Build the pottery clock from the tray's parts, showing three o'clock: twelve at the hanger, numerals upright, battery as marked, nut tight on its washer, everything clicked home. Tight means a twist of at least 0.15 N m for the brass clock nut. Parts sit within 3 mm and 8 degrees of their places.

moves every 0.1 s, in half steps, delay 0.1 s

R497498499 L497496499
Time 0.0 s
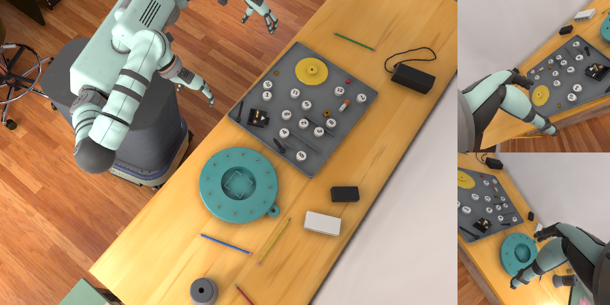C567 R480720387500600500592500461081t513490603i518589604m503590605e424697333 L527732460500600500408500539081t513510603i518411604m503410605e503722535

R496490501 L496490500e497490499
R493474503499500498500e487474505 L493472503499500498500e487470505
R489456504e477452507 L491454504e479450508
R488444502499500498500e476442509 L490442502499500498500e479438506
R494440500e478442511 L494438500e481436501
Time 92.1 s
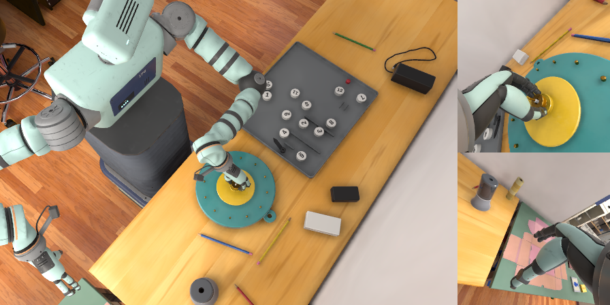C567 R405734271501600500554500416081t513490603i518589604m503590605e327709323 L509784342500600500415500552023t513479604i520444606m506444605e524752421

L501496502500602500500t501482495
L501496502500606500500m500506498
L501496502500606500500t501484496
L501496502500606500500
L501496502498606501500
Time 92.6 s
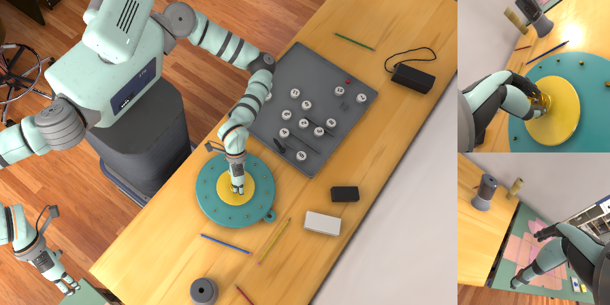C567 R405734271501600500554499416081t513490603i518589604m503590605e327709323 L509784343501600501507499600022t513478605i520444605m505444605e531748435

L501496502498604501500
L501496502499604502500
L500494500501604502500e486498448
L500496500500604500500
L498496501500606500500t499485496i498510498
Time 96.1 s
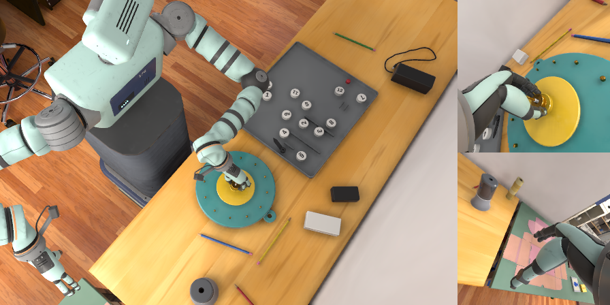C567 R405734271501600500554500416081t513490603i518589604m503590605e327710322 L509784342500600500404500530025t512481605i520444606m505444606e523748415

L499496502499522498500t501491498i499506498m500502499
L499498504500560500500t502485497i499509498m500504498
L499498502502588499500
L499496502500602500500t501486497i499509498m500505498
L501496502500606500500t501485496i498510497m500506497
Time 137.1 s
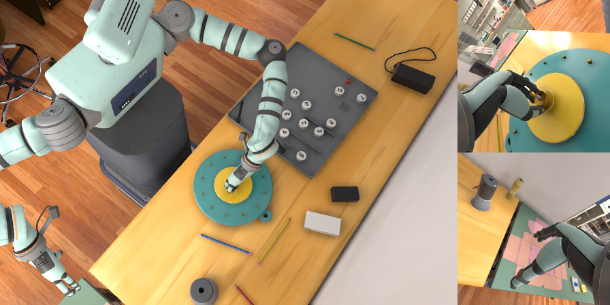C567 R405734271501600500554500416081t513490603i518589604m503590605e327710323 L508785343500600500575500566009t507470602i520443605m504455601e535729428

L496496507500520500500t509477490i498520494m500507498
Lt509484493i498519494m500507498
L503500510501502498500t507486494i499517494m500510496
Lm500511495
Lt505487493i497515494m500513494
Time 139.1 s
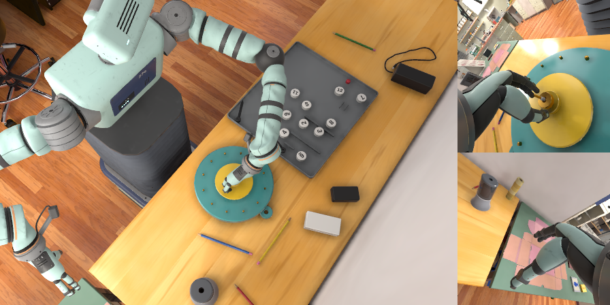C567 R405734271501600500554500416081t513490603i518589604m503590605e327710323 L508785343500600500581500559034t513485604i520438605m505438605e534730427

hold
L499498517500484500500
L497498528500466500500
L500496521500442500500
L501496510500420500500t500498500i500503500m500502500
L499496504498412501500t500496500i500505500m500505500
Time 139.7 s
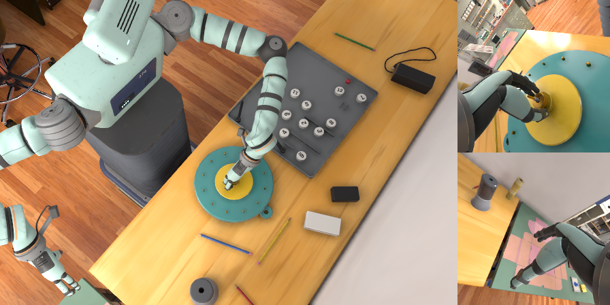C567 R405734271501600500554499416081t513490603i518589604m503590605e327710323 L508785347501600501556499583034t513484604i520438605m505438605e537724435

L497496503498416501500i500505500
L498496501498434501500t500496500i500506500m500505500
L500496500498454501500t500496500i500500499m500499500
L501496502498476501500t500496500i500499500
L501498502500494500500t501490497i499506498m500505498
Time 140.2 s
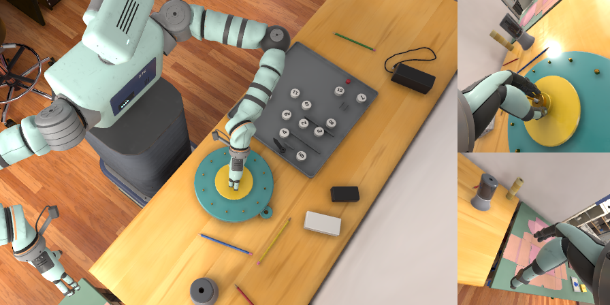C567 R405734271501600500554500416081t513490603i518589604m503590605e327710322 L508785347501600500499500600025t513480605i520443605m505442605e538722436

L501498502500514500500t502478493i498513497m500512496
L500496500500528500500t503470487i498518494m499516494
L501496502500538500500t503471488m499513495
L499496502500544500500t501473489i498515495m500511496
L499496502500546500500t500472489i498516495
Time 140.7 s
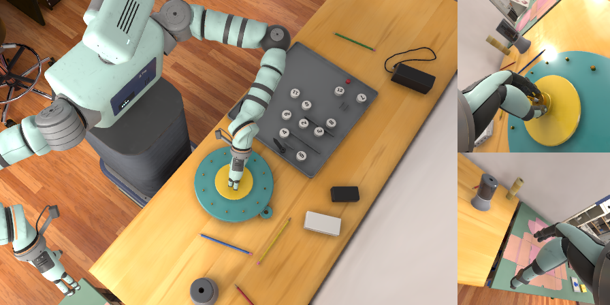C567 R405734271501600500554500416081t513490603i518589604m503590605e327710323 L508785347501600500521500598020t516478604i520444605m504446604e538720436

L499496502500546500500t498471487i498517494m501511495
L499496502500546500500t497471488
L497496503500548500500t495471488
L499496502498548499500
L501496502498546499500t493472488m499512495
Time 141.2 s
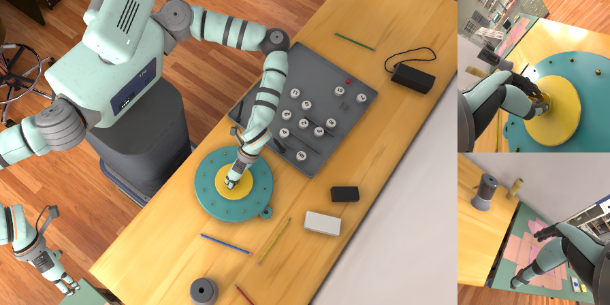C567 R404734271501600500554499416081t513490603i518589604m503590605e327710323 L508785347500600500560500580019t520477604i521446605m505445604e537725434

L504496501500542500500i497513496m499513495
L502498501502536499500
L502496499499520498500t492473488m500514494
L504496499499506498500
Lt491478490i499507497m500515493
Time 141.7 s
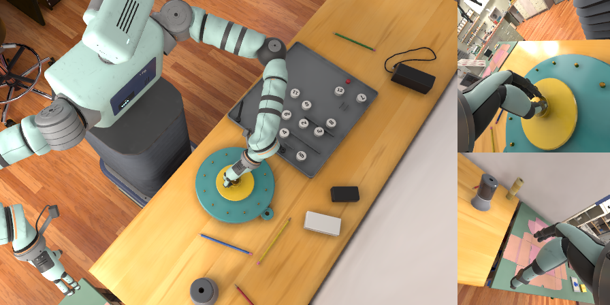C567 R405734271501600500554499416081t513490603i518589604m503590605e327710322 L507785348500600500581500559010t518472603i519453603m504445605e536728430

Li500504498m500517492
Lt500478489i499507497m500517493
Lt500482491i499508497m500516494
Lt500485493i498510497
Li498512496m500512495
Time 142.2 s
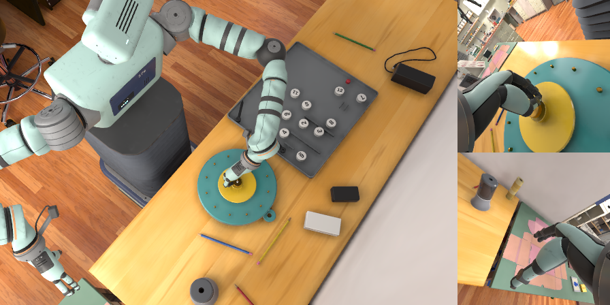C567 R404734271501600500554500416081t513490603i518589604m503590605e327710322 L507785347500600500581500559000t515458598i520454604m505452603e536728430

Lt501487494i497513495m499512495
L499496504500500500500t502487493i497514494m499512494
hold
L503498503t503487492i497514494m501512494
hold
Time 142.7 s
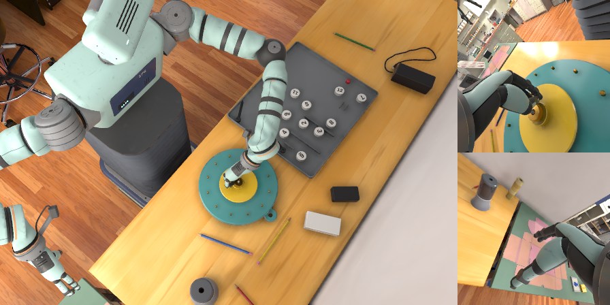C567 R404734271501600500554500416081t513490603i518589604m503590605e327710322 L507785347499600500581501558000t513456598i519456604m503455603e535729430

Lt503487493
Lt502492496i501511495m499506496
Lt500509502i503498499m499495500
Lt499524504i503486501m500484502
Lt498527505i502482502m500483503
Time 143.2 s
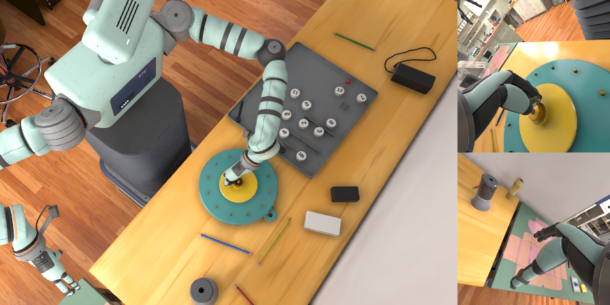C567 R405734271501600500554499416081t513490603i518589604m503590605e327710323 L507785347499600500581501559000t514460599i519453604m506454603e536728430

Lt498525504i501486501m499487502
Lt497517502
Lt499507501
Lt500499500m500499500
Lt500496500i500501500
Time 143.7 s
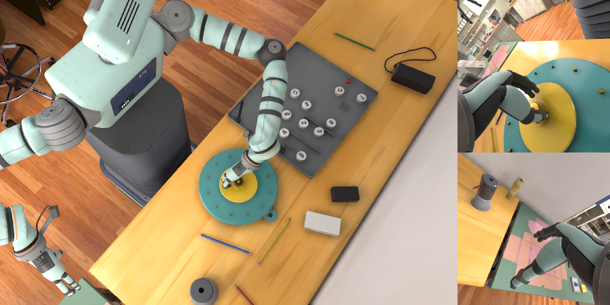C567 R405734271501600500554500416081t513490603i518589604m503590605e327710323 L507785347500600500581500559038t512488604i520437606m505438606e536728430

hold
hold
Lt500499500
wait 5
L498496501499500498500
hold
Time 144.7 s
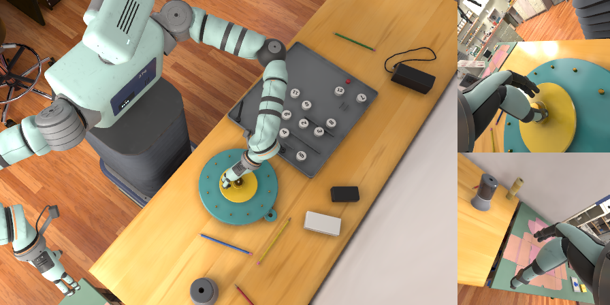C567 R405734271501600500554500416081t513490603i518589604m503590605e327710323 L507785347500600500581500559034t513484604i520438606m505437606e536728430

hold
hold
L517498495500482500500
L530498488500462500500t500498500i500504500m500503500
L523496492500438500500t500500501i500506500m500506500
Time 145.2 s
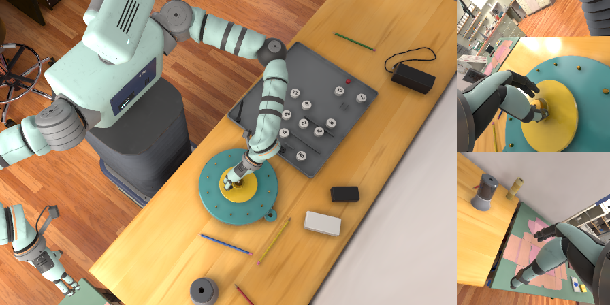C567 R405734271501600500554500416081t513490603i518589604m503590605e327710323 L510785345501600500572499570033t513484604i520439606m505438606e536727430

L508496500498420501500t500501500i500506500
L499496504498432501500t500501500i500506500m500506500
L497496503498454501500i500501500m500506500
L501496502498476501500t500495499i499503499m500502499e499482498
L501498504500494500500t501485497i499507498m500505497
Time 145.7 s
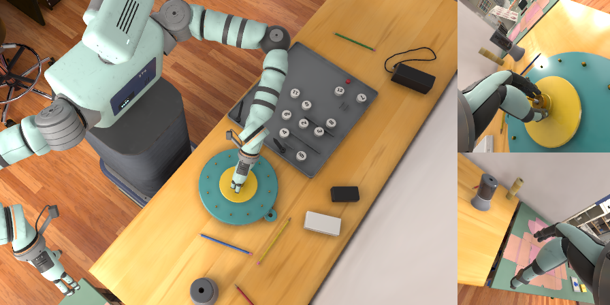C567 R404734271501600500554499416081t513490603i518589604m503590605e327710323 L511785344500600500528500596026t513484604i520445606m505445606e537718434

L501498504500514500500t502474493i498512496m500510495
L501498504500530500500t503470489i498516494m499514493
L501498502500540500500
L499496502500548500500t502471488i497519493m499515493
L499496502500550500500m500514494
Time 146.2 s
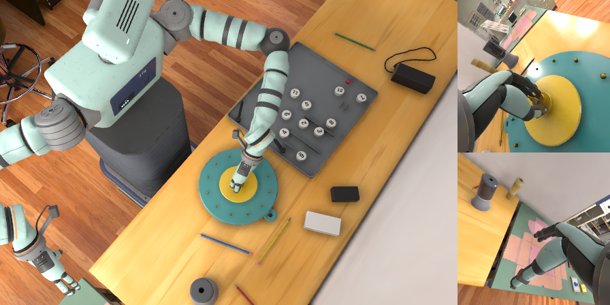C567 R405734271501600500554500416081t513490603i518589604m503590605e327709323 L511785345500600500554500584020t516478604i520445605m504446604e537723433

L499496502499548498500
L499496502499544498500t497472489
L499496504500538500500
L497496505500524500500t492472489m501511495
hold
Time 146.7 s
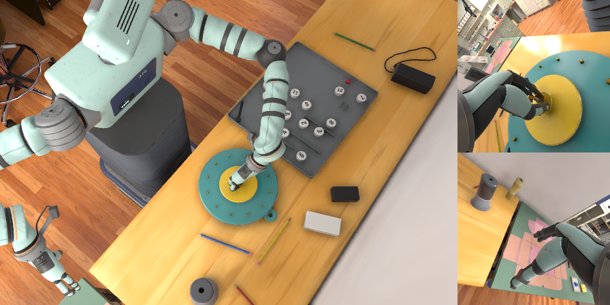C567 R405734271501600500554500416081t513490603i518589604m503590605e327710323 L511785344500600500580500560019t521478604i519445606m503449604e535728428

Lt490472488
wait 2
Lt496485496i500510497m501506498
Lt501500500i500500501m500501500
Lt500501500i500499500m500499500
Lt499501500i499498500m500498500
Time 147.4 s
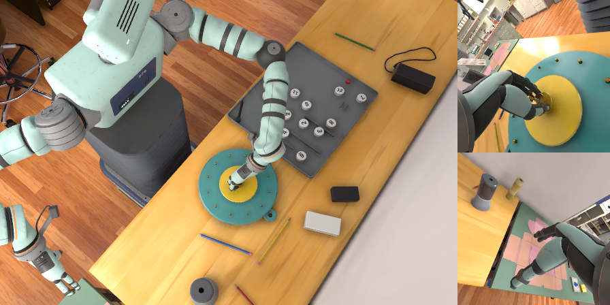C567 R405734271501600500554500416081t513490603i518589604m503590605e327710323 L511785344500600500580500559022t521480604i519444606m503447605e535728428

Lt499501499i499498499
Lt499502500i499497500m500498500
L501498502t496505500i500495500m500493500
Lt494504501i501496500m501491500
Lt494502501m502494500
Lt496500500m502498500
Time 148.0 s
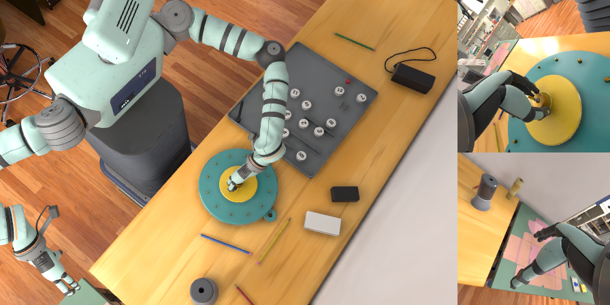C567 R405734271501600500554500416081t513490603i518589604m503590605e327710323 L511785345500600500581500559034t515485605i519438606m504437605e535728428

hold
Lt499499500
Lt499500500
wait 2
L499482502
L499464504t500503500i500497500m500497500
L501448504i500496500
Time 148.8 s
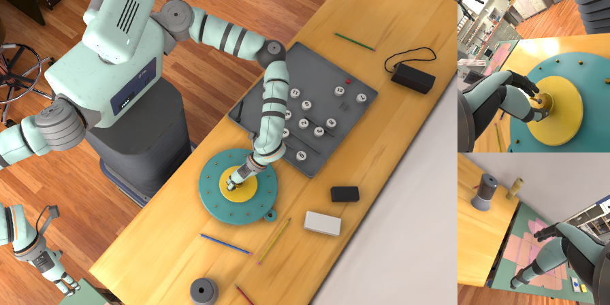C567 R405734271501600500554500416081t513490603i518589604m503590605e327710323 L511780345501600500581500559036t513485604i520436606m506436605e535726428

L503440503t500503500m500497500
L515456510500496500500
L534478519500492500500e508484521
L559492533500486500500e510490537
L583496543500480500500e511496549
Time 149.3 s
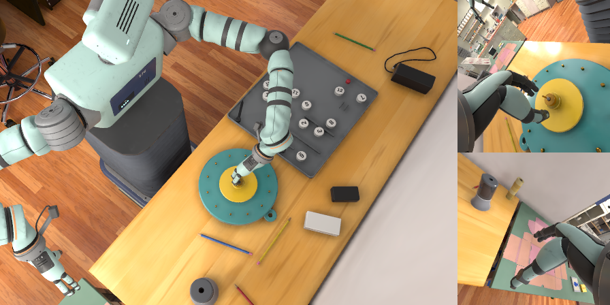C567 R405734271501600500554500416081t513490603i518589604m503590605e327710323 L519773348501600500577499564040t513487604i520434606m506434605e537720434

L599496551500474500500e511498555
L605496556500470500500e509498556
L607496555500466500500e506498552
L607500555500466500500e504500543
L604514554500470500500e501510533
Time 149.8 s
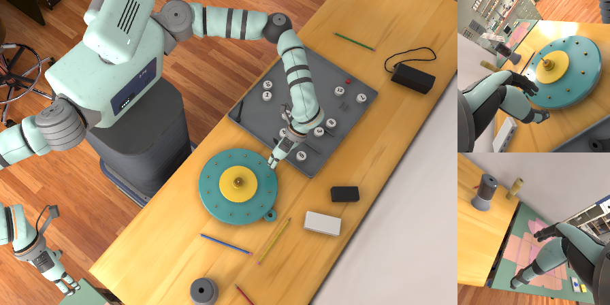C567 R405734271501600500554500416081t513490603i518589604m503590605e327710323 L548773363500600500555500583041t513487604i520434606m506434605e540720449

L597528550499476498500e499518519
L578544541499482498500
L554552529499488498500
L527544515501492498500
L510526506
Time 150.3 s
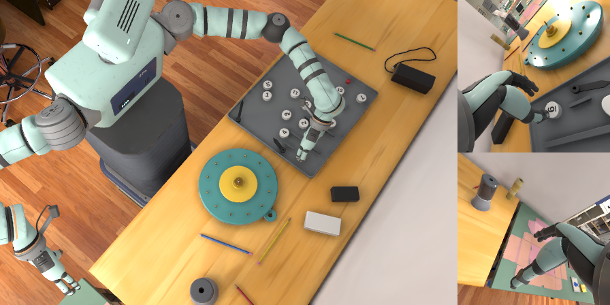C567 R405734271501600500554499416081t513490603i518589604m503590605e327710323 L567784372500600500541500591041t513487604i520434606m506434605e539726452

L501512502500500500500
hold
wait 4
L498496501
hold
hold
